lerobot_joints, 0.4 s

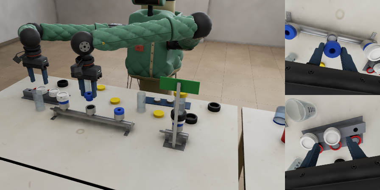R joints 100 53 -86 97 -83 100 -135, 806 -329 103, 0 0 -100, 0 -100 0, 66. L joints 115 18 -110 74 115 -86 51, 903 2 139, 0 0 -100, 0 -100 0, 41. Torso joints 416. Base. Camera 1670 495 612, -83 -28 -48, -33 95 1
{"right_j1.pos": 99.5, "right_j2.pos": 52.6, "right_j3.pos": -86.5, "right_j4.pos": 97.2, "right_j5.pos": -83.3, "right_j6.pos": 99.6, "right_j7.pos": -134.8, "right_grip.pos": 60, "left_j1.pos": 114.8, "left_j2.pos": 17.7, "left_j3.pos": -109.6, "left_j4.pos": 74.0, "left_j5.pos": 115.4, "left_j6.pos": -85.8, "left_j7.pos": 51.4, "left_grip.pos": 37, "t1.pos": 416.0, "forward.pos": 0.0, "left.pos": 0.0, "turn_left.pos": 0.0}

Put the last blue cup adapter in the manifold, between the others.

{"right_j1.pos": 97.2, "right_j2.pos": 53.1, "right_j3.pos": -87.0, "right_j4.pos": 98.1, "right_j5.pos": -85.0, "right_j6.pos": 97.4, "right_j7.pos": -134.6, "right_grip.pos": 60, "left_j1.pos": 113.0, "left_j2.pos": 18.1, "left_j3.pos": -109.8, "left_j4.pos": 75.1, "left_j5.pos": 113.9, "left_j6.pos": -84.2, "left_j7.pos": 52.2, "left_grip.pos": 27, "t1.pos": 416.0, "forward.pos": 0.0, "left.pos": 0.0, "turn_left.pos": 0.0}
